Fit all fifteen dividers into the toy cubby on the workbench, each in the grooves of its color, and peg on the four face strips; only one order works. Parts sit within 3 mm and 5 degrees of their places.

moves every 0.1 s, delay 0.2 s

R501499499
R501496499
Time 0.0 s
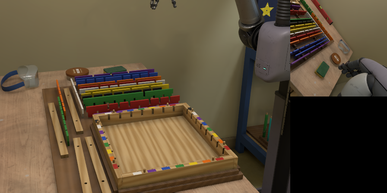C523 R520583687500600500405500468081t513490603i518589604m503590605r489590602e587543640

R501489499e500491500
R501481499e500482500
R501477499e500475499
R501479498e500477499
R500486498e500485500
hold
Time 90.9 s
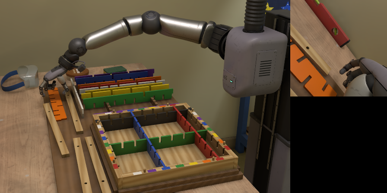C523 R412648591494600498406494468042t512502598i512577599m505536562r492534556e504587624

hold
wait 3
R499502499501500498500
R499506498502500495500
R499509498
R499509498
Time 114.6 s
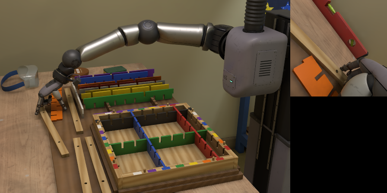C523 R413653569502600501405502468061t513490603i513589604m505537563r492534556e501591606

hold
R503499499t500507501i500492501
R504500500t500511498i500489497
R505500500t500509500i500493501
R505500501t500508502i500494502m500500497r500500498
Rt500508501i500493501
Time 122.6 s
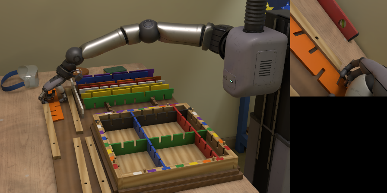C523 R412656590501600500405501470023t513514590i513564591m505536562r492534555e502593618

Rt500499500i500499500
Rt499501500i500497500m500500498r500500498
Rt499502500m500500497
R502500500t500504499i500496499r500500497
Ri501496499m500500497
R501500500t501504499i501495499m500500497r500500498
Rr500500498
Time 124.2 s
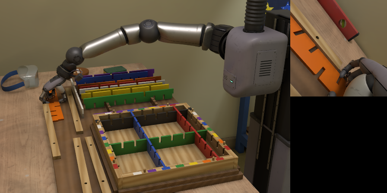C523 R412656590501600500405501470021t514516590i514562591m505537555r492535549e502593618

R501486499t499501500m500500501r500501500
R502486498500502500500i500497499r500500501
R502487498500505500500m500499502r500499502
R502490497500509500500t500502499
R502492496500513501500
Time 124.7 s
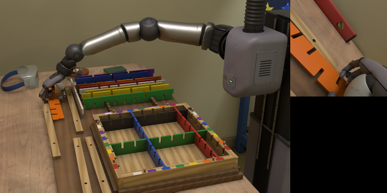C523 R412652590502600500404502471021t513516591i514561591m505537555r492536549e503590619

R503495494500517500500
R503497495500519500500t501503499i501496500
R503500495500518500500m500501499r500500499
R502502496500516501500t500502499i500497500
R502505496500511500500
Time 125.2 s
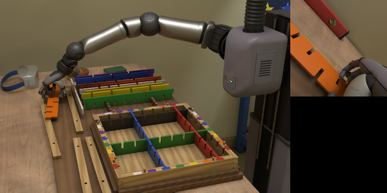C523 R412650588502600500400502493020t514516591i514561592m505536557r492535550e503585615

R502505497501507500500m500500501r500500501
R502505499500504500500
R502505499
hold
hold
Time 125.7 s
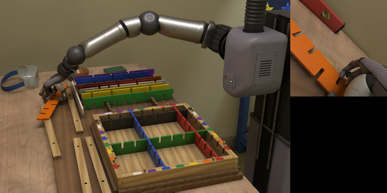C523 R413653587501600500400501506021t514516591i514561592m505537557r492535550e502584612

hold
Rt500501500i500497499
Ri500499500
Rt500499500i500501500
Rt500497500i500502500
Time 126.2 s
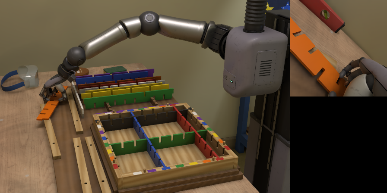C523 R413653587501600499400501507021t513516590i514562592m505537557r492535550e502584612

Rt500496500i500503500
Rt498495501i499504500
Rt499491505i499512505m500500503r500499502
Rt500488511i499517513m500499504r500499504
Rt500483512i500521510m500499504
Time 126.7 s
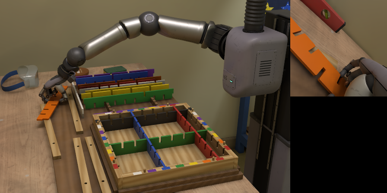C523 R413653587501600500400501507030t512510592i513569594m505537557r492535551e502584612

Rt503484507i501513504m500500503r500500503
Rt501489502
R501499500t500495500
hold
hold
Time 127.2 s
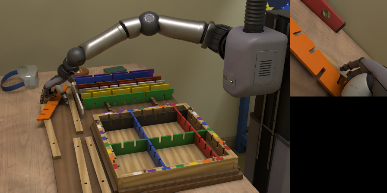C523 R413653587501600500400501507060t514490603i513589604m505537562r492534555e502584612

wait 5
R501498499
R501497499
R501493499
R501490499
R501488499500499500500
R501488498500497500500
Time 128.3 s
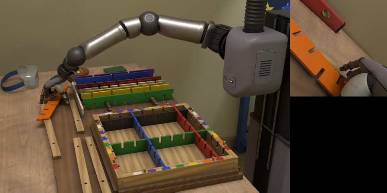C523 R413652587501600500400501506061t513489603i513589604m505537562r492534555e502584612

R500491496500495500500
R500494494501493500500
R499497493501492500500
R499498493500492500500
R499498493500492501500
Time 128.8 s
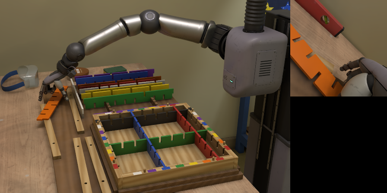C523 R412649586501600500400501500061t513489603i513589604m505537562r492534555e502583612

R499497494500492501500
R499497493500492501500
R500497493500492500500
R500497493500492500500
R499497494500493500500
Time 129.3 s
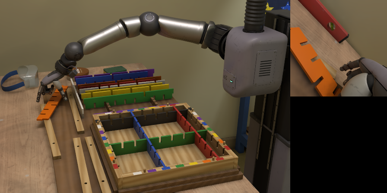C523 R411648583501600500401501488061t513489603i513589604m505537562r492534555e502585612

R500498496500495500500
hold
R501502498
R501506499
R501509499
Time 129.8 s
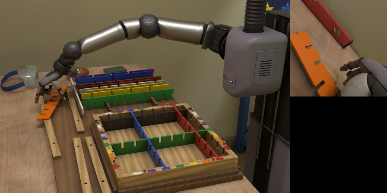C523 R411648581501600500402501481061t513489603i513589604m505537562r492534555e502587612

R501510499
R501510499
R502509500
hold
R501502500
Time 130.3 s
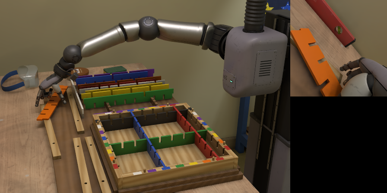C523 R411652581501600500402501481061t513489603i513589604m505537562r492534555e501589611

R501500499
hold
hold
hold
R503498500t500508501i500490499
R504498500t500511498
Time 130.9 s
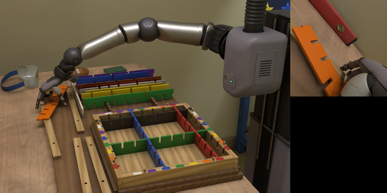C523 R411653581501600500402501481061t513489603i513589604m505537562r492534555e501590611

R504499501t500508500i500492500
R505499501t500506502i500491499m500500498r500500499
R505499501t500504503i500492499m500500497r500500497e501498507
Rt500504502e502500507
R504500501m500500497
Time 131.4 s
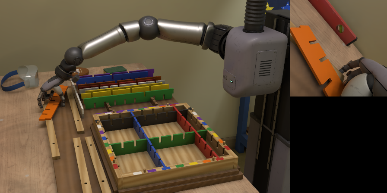C523 R412653581501600500402501481042t513501605i513574603m505537560r492534554e502588612

R503501500i500499500r500500498
R503501500m500500497r500500498
Rr500500498
Rm500500497r500500498
Rr500501498
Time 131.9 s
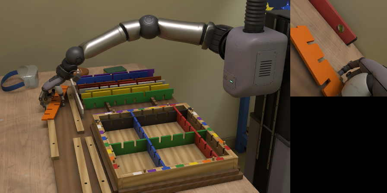C523 R413653582501600500402501481037t513505606i513572602m505537556r492534551e502588614

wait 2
R501496500i500499498
R501491500r500501500
R502488502500502501500i500499498
R503488504500505501500r500501499
R503492507500507501500
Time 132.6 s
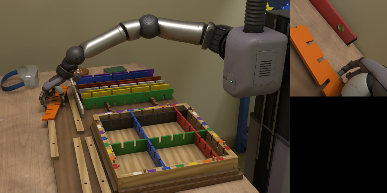C523 R413652582501600500402501481037t513504606i513570601m505537554r492535549e502587614

R503495508500508501500t500495497i500501494m500500508r500498507
R503497508500509500500t500501492
R503497508500509500500t500506486i500501494
R504497507500508500500t500507490i500502500m500500502
R504497507500507501500t499500501i500496498m500500499r500500499
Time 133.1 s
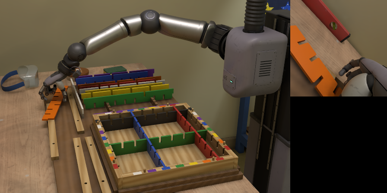C523 R414649585500600500400500491037t514504602i513570595m505537561r492534554e503583615

R503498505500505501500t500498500i500498498m500500501r500500501
Rt500500498i499500500m500500501r500500501
Rt500504496i500499501m500500499r500500499
Rt499501496i500500499m500500499r500500499
Rt499499501i500499499
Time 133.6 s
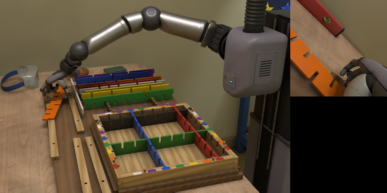C523 R415649587500600500400500500032t513509594i513570594m505537562r492534556e504580616

Rt500502500i501496497m500500499r500500499
Rt500501498i500502500m500500501r500500501
Rt500503497i500499499m500500501r500500501
R501501499t500499498i500502500
R501504499t500499499i500501500
R502508499
R502510499
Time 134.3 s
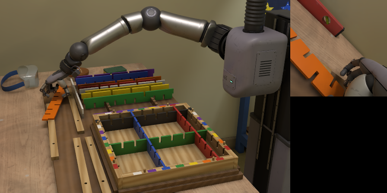C523 R415649587500600500400500499030t513510591i513568591m505537562r492534555e504581616

R502511499
R502510499
R502508500
hold
R501501499
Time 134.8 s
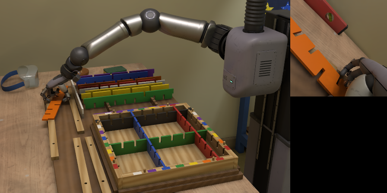C523 R415654587500600500400500499030t513510591i513569592m505537562r492534555e503583615

hold
R501499499
hold
Rt500503500i500496500
Rt500505500i500495500
Ri500495500
Rt501504500i501495500
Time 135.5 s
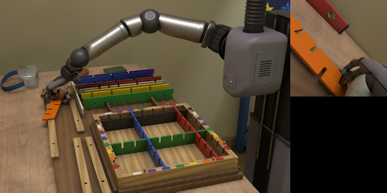C523 R415655587500600500400500500028t513511591i513567592m505537562r492534555e503583615

Rt501503500i501495500
Ri500497500
Rt499500499i500498499
Rt499502499i500496498m500500498r500500498
Rt500505499i501494498m500500497
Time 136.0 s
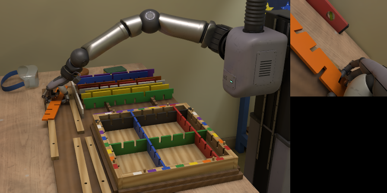C523 R415655587500600500400500500022t514515591i514562592m505537562r492534555e503583615

Rr500500497
Rt501507498i501493498m500500497
Rr500500498
Rt501507498m500500497r500500498
Ri501493498r500500498
hold
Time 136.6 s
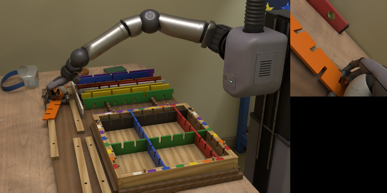C523 R415655587500600500400500500020t514516590i514561591m505537558r492534552e503583615

Rm500500498r500500498
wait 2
R501495499m500501498r500501498
R501491499
R501486499
R501482500
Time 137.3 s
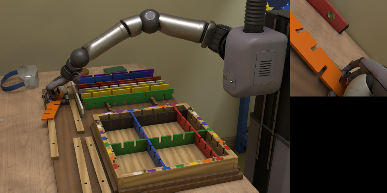C523 R415654587500600500400500499019t514517590i514561591m505537554r492534548e503582615

R502476500t500505499r500501499
R501471500
R501469499
R501470499
R501479499
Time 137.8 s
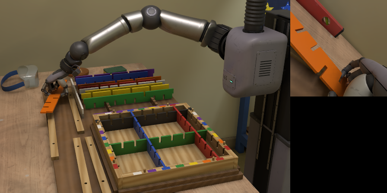C523 R415645587500600500400500499020t514517591i514561591m505538553r492536547e505578616

hold
hold
hold
R502486500e501497504
R505475500500499500500e506491509
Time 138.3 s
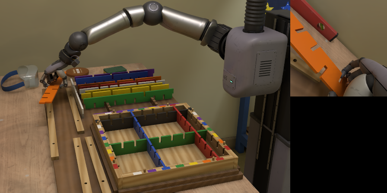C523 R415639587500600500400500500020t514517591i514561591m505538553r492536546e505576616

R518468505500495502500e514479524
R535470509500492504500e525469539
R554480507500494506500e535462545
R568490500500500507500e539460538
R574497489500509507500e536461520
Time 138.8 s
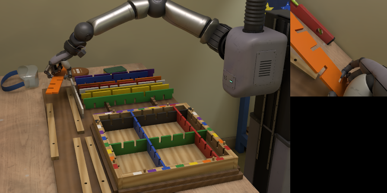C523 R424629590496600500400496493020t514517591i514561591m505538553r492536546e513566627

R574499480500518506500e529463502
R572500473500526506500e520467483
R569500469501532506500e511470467
R564500466502535506500
R560499465502536505500
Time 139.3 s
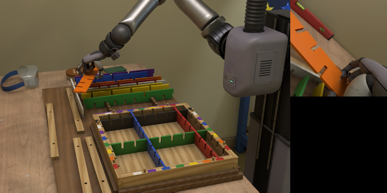C523 R454628581487599503403486519020t514517591i514561591m505538553r492536546e524551628

R554500464503537504500
R550500463503537503500
R546500462503537503500e497501433
R543500461503537502500
R541501462503537502500
